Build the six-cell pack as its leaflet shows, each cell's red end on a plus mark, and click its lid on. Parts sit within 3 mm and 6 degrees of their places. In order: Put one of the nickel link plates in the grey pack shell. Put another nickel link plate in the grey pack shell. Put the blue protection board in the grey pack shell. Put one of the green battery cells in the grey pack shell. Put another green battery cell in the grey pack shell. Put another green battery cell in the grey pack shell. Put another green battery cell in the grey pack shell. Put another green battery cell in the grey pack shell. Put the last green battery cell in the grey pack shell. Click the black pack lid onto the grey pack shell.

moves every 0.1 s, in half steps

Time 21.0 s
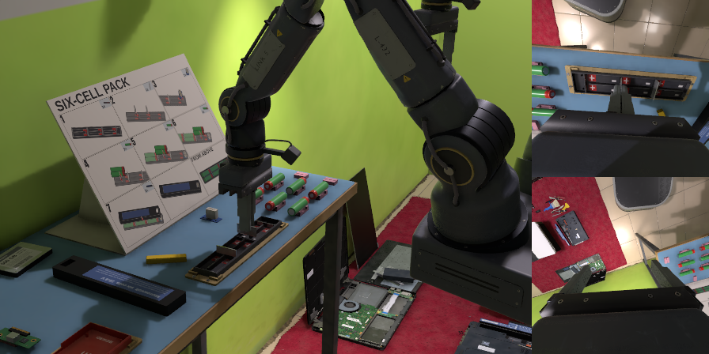C522 R590605662500600500430500428110e658522631 L492655569500600500452500412001e527534538

L503502499
hold
hold
L500498500
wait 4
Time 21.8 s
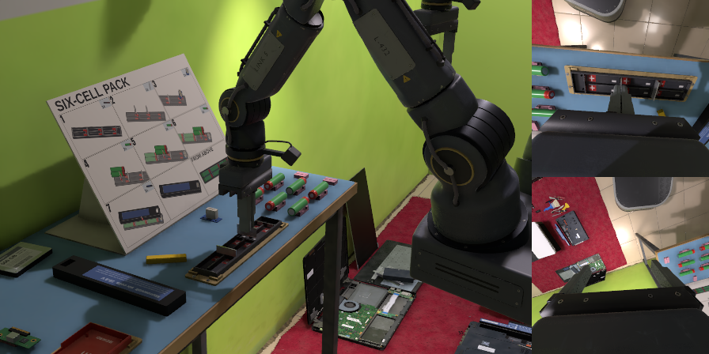C522 R590605662500600500430500428110e658522631 L492655569500600500452500412001e527534539

L502502501
L502506501
L502508501
L502506501
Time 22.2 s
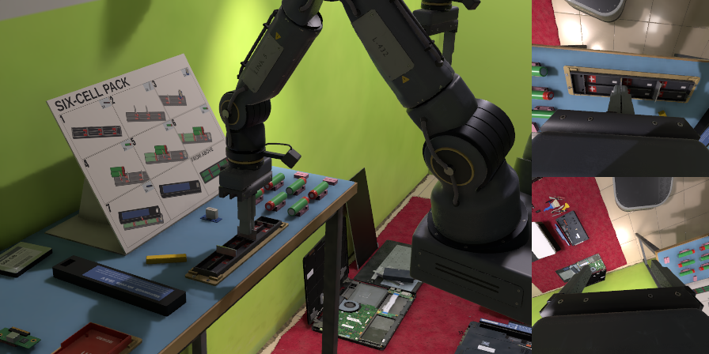C522 R590605662500600500430500428110e658522631 L492657570500600500452500412001e526534539

L503506499
L501506498
L501506498
L500504500
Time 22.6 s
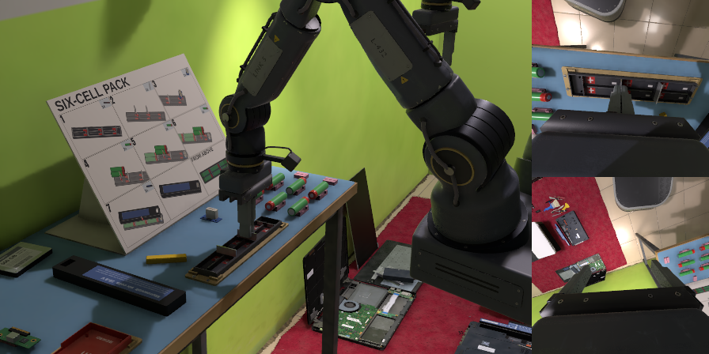C522 R590605662500600500430500428110e658522631 L492658570500600500452500412001e526535540

hold
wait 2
L503498499500500500512
hold
hold
